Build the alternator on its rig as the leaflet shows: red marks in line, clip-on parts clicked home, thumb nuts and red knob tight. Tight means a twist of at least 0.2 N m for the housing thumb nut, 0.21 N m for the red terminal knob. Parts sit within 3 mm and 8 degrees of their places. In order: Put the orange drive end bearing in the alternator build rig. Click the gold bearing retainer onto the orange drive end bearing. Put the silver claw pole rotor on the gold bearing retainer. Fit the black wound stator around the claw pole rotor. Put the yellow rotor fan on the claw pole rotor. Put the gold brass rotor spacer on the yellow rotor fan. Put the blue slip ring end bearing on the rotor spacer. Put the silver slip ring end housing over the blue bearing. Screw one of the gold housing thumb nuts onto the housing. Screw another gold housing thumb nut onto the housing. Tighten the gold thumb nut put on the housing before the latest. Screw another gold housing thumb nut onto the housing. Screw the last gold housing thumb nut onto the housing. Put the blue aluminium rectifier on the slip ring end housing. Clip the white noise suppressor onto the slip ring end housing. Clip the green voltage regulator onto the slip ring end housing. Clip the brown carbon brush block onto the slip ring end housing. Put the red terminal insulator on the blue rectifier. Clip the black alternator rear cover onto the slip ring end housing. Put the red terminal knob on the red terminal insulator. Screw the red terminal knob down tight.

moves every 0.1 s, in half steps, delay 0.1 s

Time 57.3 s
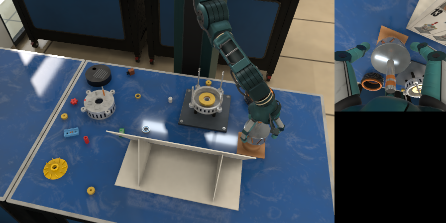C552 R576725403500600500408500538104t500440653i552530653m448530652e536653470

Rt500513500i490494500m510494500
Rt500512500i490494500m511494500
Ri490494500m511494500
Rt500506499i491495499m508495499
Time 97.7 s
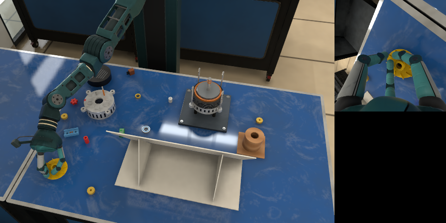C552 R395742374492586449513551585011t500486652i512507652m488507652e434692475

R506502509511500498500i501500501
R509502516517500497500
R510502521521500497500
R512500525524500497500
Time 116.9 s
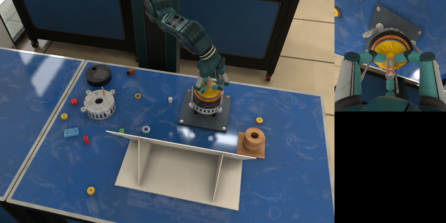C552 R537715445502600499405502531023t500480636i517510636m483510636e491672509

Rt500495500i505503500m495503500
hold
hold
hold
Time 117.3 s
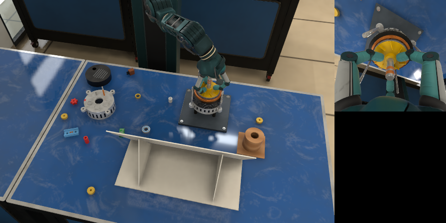C552 R537715445502600499405502531033t500475636i521512636m478513636e491672509

Rt500499501
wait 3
R500472500
R500440500
R497414501
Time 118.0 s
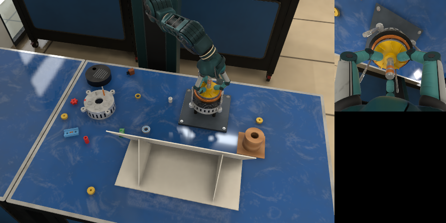C552 R537713445502600499405502531036t500473637i522513636m477513636e491672509

R491406503500502500500t500501499
R471426507502508501500t500501500m501500501
R448458513502516501500
R421504521502522501500m501500500
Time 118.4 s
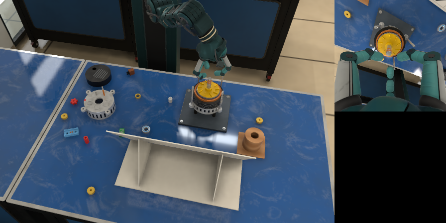C552 R534696446502600498406502533035t500474636i522513636m477513636e492670505

R403538526502526501500
R396562529502528501500
R397574527502528501500
R400580527502528501500
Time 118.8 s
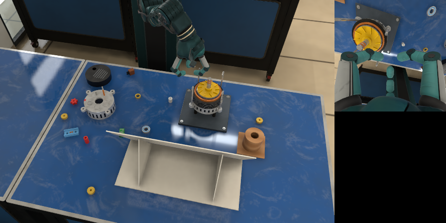C552 R515701451502600499413502549035t500474637i522513636m478513636e483676516

R403578526502528501500
R404578524501528503500
R403578526501528503500
R403578526501526503500
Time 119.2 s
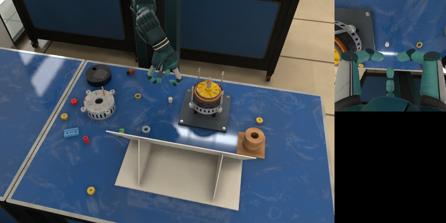C552 R494718457501600500425501566035t500474637i522513636m478513636e475681531

R404576527501526503500
R414568524499524502500
R427558518499520502500
R448542513501514503500
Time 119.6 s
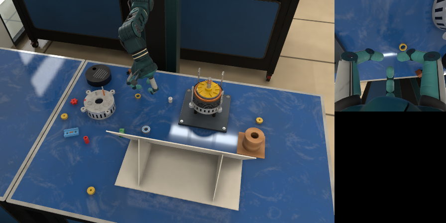C552 R475734463501600500439500579035t500474637i522513636m478513636e473682541

R466528511501510503500
R483514503
hold
hold
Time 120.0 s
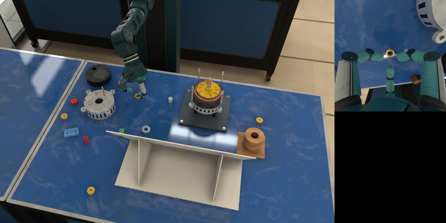C552 R466741465500600500445500584035t500474637i522513636m478513636e473682543

R500498500
R500500500
R502504501500504500500
R503508502500506500500
R503518502
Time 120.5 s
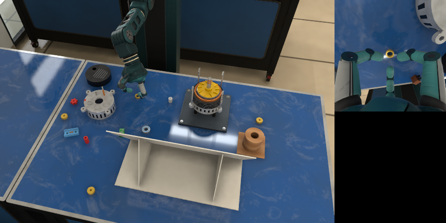C552 R466741465500600500446500584035t500474637i522513636m478513636e473682544

R502528501
R500534500
R498532499
R498522499
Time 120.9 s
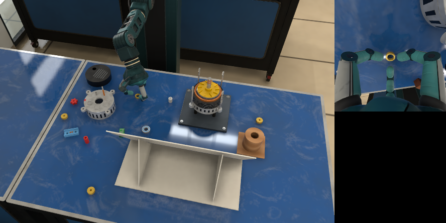C552 R467746465500600500448500585035t500474637i522513636m478513636e473682544

R500512500
hold
R502502501
hold
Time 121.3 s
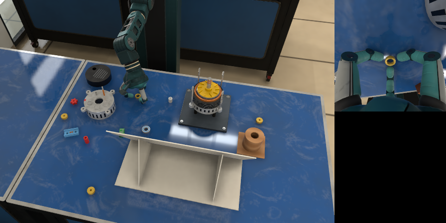C552 R467749465500600500448500585034t500475636i522513636m478513636e473682543

R500502500
Rt500502500i498499500m502499500
Rt500508500i493496500m507496500
Rt500505500i495497500m505497500
Rt500501499i497499499m503498499
Rt500502498i496497497m505497497
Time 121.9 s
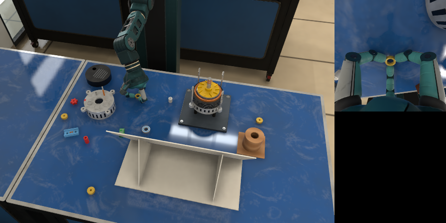C552 R467749465500600500448500585023t500481636i518510636m483510636e473682543

hold
Rm503498498
Rt500503499i497498499
Rm503498499
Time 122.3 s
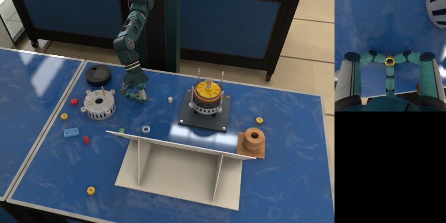C552 R467750465500600500448500585020t500481635i516509634m485509635e473682543

hold
hold
R503474499
R511446498500498500500
